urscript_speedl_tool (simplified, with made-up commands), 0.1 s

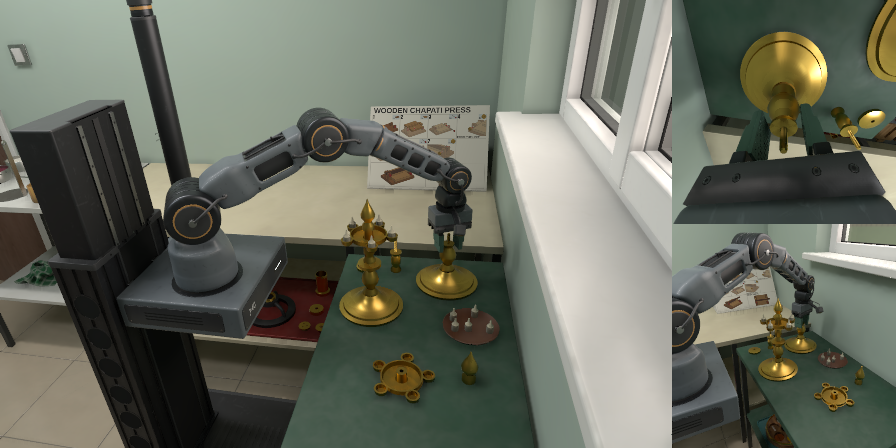R 246 635 1054, 0 100 0, -98 0 -19, 39. Base. Camera 757, -3 47 88, 100 6 0

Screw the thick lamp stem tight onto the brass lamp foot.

speedl(in_tool([0.000, 0.000, 0.000, -0.01, 0.00, -1.48]), a=5)
rq_move(148)
set_base([0.000, 0.000, 0.00])
